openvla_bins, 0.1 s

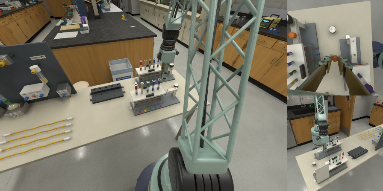R 157 -144 885, 0 70 72, 9 72 -69, 26. Base. Camera 682, 0 -70 -71

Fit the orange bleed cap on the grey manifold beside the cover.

130 130 120 129 110 112 0 128 128 128
